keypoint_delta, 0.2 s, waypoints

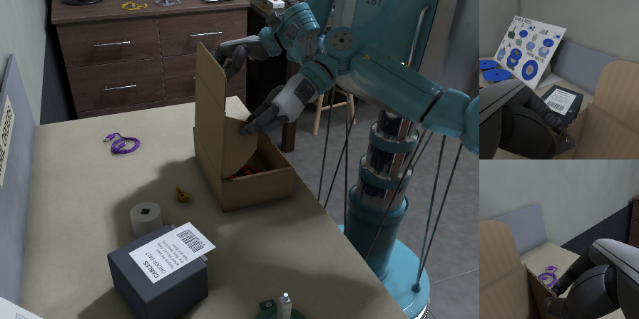R -53 394 870, -51 65 -56, -73 0 68, 0, tips 17 39 124, 16 53 125, 6 45 63. L 16 392 674, -76 64 10, 13 1 99, 0, tips 17 -42 124, 16 -57 125, 6 -45 63. Base. Camera 577, 0 57 82, 100 -1 0

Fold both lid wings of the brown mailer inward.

R516511501500497496500498495t501506498i501491497m500500500 L513511512498497502497498502t499494498i501510497m500500500 B500500500
